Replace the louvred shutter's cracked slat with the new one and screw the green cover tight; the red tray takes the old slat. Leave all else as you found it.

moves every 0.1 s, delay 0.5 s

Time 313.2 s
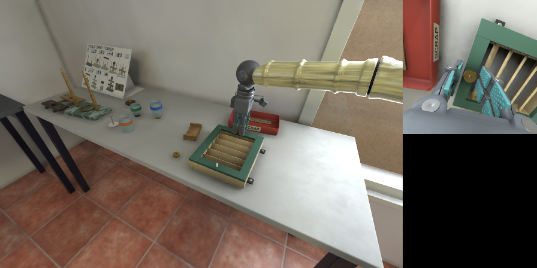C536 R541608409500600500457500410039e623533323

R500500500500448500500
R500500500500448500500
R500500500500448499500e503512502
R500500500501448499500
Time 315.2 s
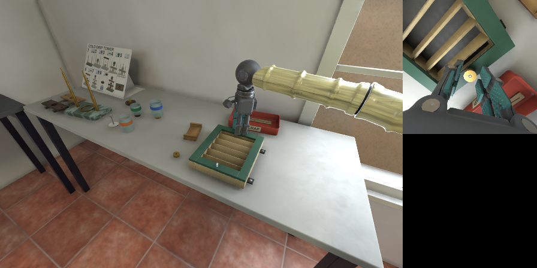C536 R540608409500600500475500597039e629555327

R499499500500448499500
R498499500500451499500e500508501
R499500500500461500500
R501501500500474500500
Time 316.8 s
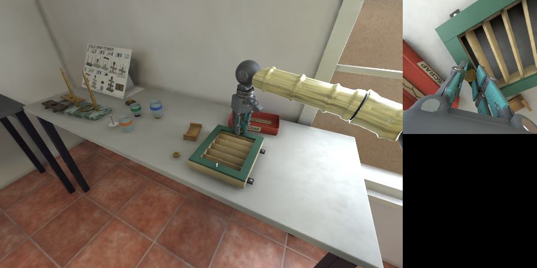C536 R540609409500600500404500472021e628561328

R499499499500551500500e500496499
R499499499500553500500
R499499500500553501500
R499499500500553501500
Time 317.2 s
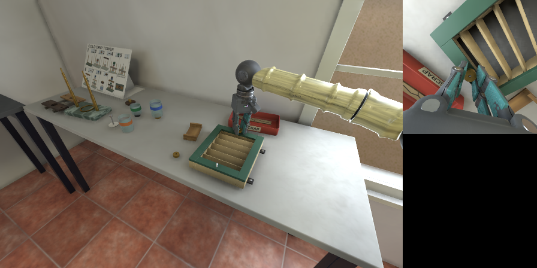C536 R540609409500600500400500499021e628559328

R499499500500553501500e500495499
R499499500500552501500
R499499500500552501500
R499499500501552500500e500495499
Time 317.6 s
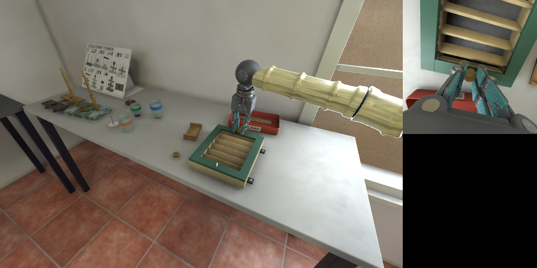C536 R540608409500600500427500569021e628557328

R499499500501552500500
R499499500500553501500
R499499500500553501500
R500499500500552501500
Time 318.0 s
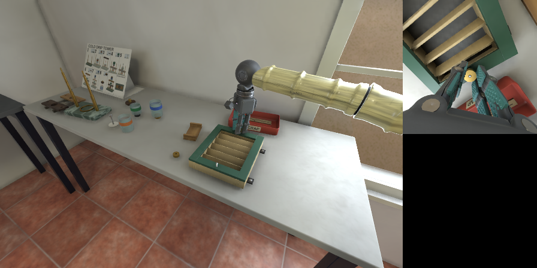C536 R540608409500600499488501599021e628555327

R500499500500552500500
R500499500500552500500e500494498
R499499500500552500500
R500499500500553500500
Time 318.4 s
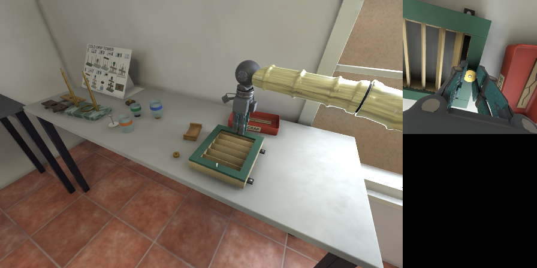C536 R540609409500600499562500578021e628552327

R500499500500553501500
R500499500500552501500
R500499500500552500500e499490497
R500499500500552500500
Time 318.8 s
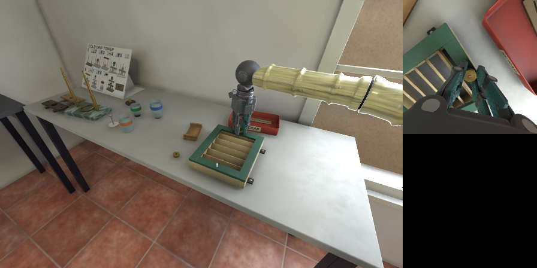C536 R540609409500600499600500502021e627547326

R500499500500553500500
R500499500500553500500e498489497
R500499500500552500500
R500499500500552500500
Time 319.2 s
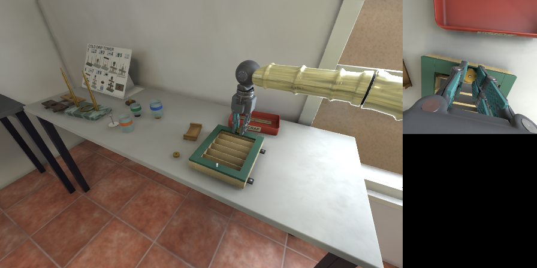C536 R540609409500600499579500438021e626543325

R500499500501545500500
R500499500501533500500e499494498
R500499500500519500500
R500499500500508500500
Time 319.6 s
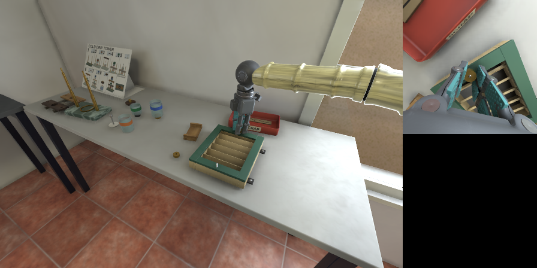C536 R540609409500600499511499401021e625539324

hold
hold
hold
hold
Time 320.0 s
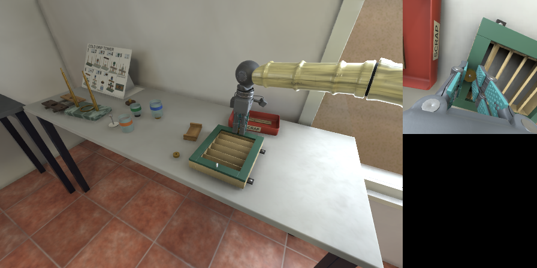C536 R540609409500600500454500411021e623534324

R500498500
hold
hold
R500498500500500500517
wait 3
R500500500500496500500
R500500500500486500500
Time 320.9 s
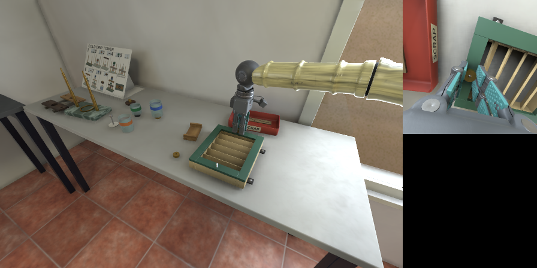C536 R540609409500600500451500413021e623534324

R499500499500474500500
R499500500500461500500
R499500500500453500500
R500500500500450500500e505514502
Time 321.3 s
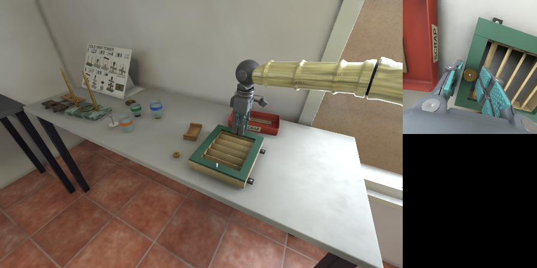C536 R541608410500600500451500413039e623534324

R500500500501449500500
R500500500501449500500
R499500499500449499500
R499500500500448499500e502513503
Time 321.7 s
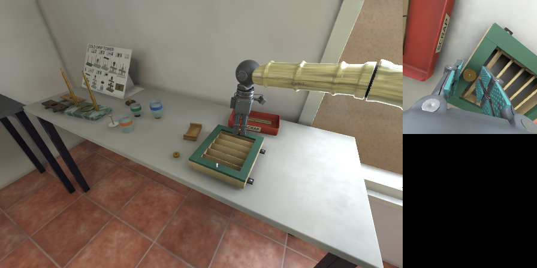C536 R540608409500600500486500401039e624536324

R500499500500448500500
R501500500500449500500
R500500500500449499500
R499500500500449499500e501511503
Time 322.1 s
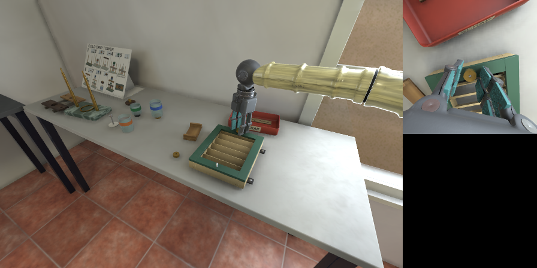C536 R540608409500600500558500419039e626541325

R499500500500449500500
R500501500500449500500
R499500500500449500500
R498500499500449500500e501510502
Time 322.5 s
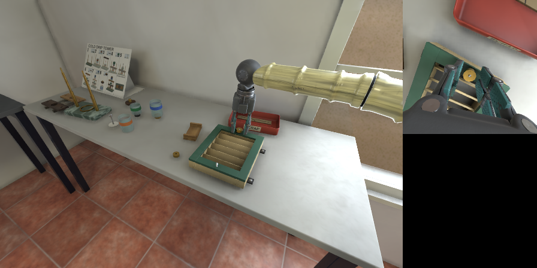C536 R540608409500600500600500492039e627546326

R499500500500448500500
R500500500500448499500
R500500500500449499500
R499500500500449500500e501508501
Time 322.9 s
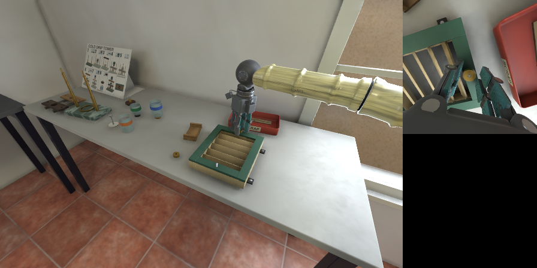C536 R540608409500600500583500556039e627550326

R500500500500449500500
R500500500500449500500e501508501
R499499499500449499500
R499500500501449499500e501508501
